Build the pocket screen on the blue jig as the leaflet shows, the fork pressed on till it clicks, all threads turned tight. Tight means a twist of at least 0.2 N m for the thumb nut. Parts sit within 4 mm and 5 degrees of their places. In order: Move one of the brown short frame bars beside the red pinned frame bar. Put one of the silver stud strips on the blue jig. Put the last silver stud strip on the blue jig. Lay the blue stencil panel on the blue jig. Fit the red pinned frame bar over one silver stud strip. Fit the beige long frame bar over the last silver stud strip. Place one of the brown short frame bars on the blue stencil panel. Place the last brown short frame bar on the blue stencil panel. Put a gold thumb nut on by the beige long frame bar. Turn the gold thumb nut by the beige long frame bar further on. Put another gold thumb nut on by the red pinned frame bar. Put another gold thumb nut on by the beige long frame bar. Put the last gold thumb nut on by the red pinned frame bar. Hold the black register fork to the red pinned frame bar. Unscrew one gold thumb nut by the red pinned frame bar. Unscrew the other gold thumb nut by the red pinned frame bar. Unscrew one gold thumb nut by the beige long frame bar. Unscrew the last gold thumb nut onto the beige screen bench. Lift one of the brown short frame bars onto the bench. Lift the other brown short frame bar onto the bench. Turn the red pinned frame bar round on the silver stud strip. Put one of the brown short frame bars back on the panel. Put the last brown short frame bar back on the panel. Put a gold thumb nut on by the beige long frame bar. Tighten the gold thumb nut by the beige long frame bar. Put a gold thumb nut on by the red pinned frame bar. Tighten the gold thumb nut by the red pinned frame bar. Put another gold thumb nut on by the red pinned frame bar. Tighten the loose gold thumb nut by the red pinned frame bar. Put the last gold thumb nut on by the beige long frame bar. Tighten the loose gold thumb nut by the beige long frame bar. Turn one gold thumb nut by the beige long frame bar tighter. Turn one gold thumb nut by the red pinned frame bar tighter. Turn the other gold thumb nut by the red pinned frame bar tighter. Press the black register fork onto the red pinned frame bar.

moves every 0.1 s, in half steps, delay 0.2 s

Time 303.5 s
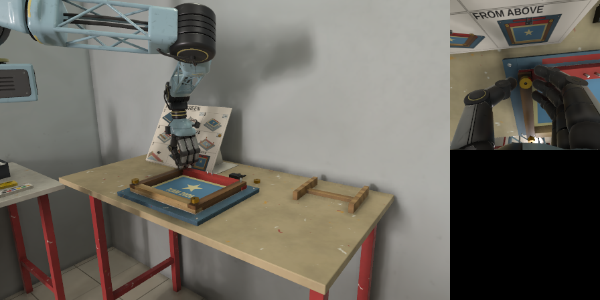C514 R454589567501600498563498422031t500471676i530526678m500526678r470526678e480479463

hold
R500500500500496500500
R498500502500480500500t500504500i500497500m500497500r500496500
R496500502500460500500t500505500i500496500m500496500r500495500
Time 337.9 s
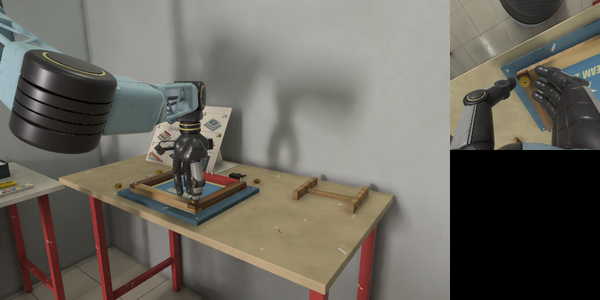C514 R474586476499600503464497593034t500470676i530527678m500527678r470527678e446509362

hold
R498500500500500500500
hold
R500500500500496500500t500501500i500499500m500498500r500499500
R504500502500480500500t500505500i500496500m500495500r500495500
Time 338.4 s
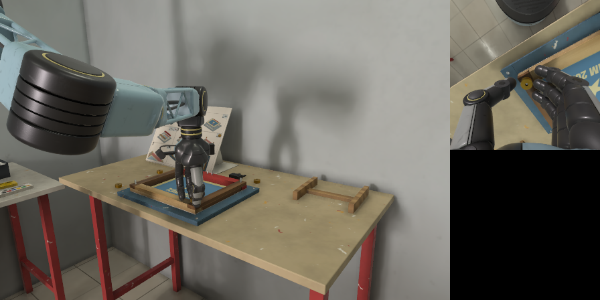C514 R475589475499600503468497595034t500470676i530527678m500527678r470527678e445509362

R505502505500460500500
R505502505500436500500i500496500m500495500r500495500e523464509
R504500502500420500500t500505500i500496500m500501500r500495500
R502498500500412500500i500496500e525452509
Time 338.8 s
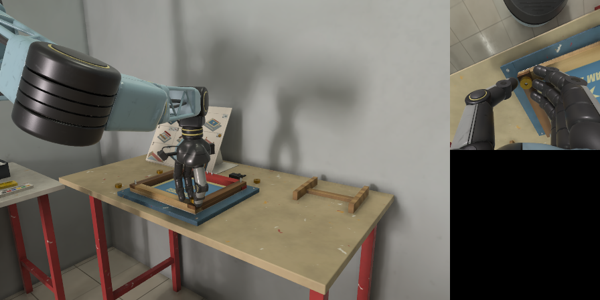C514 R475589476498600502451497587027t500474676i530524678m500524678r470523678e447506363

R502500500500410500500t500504500i500496500
R502500502500410500500t500501500i500501500m500497499r500500499e523454509
R500500500500410502500t500504498i500499499m500494498r500498499
R500498502500410502500t500508497i500497499m500491498r500496499e523454513
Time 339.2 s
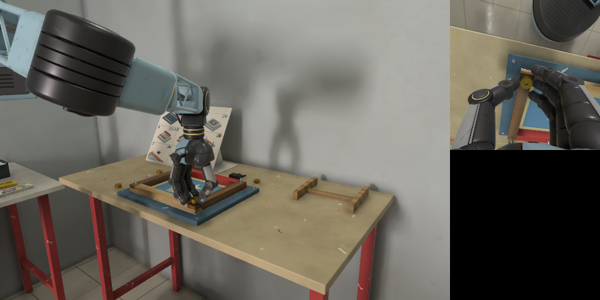C514 R476589476498600501409498542025t500478676i530520678m500526678r470519678e452497365

R502498502502408500500t500510496r500495499
R500500502502408500500t500509497i500496499m500491498e518458514
R500498502500406502500i500497499m500490498r500497499e518460514
R500498500500406502500
